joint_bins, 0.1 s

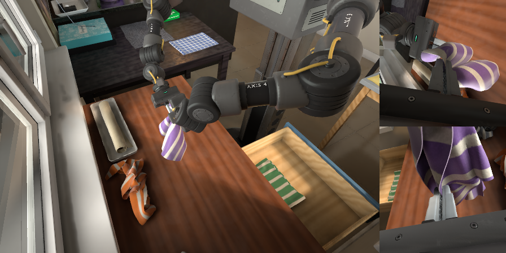R joints 64 16 -105 70 -12 21 56, 542 69 985, 0 87 -49, 100 0 0, 2. L joints 76 34 -93 76 -49 34 -41, 558 125 1081, -17 -75 -64, -8 66 -75, 2. Torso joints 940. Camera 783 602 1606, -32 -57 -76, -86 51 -1

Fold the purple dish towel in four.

132 131 128 133 124 125 130 0 127 128 127 127 129 129 126 10 128
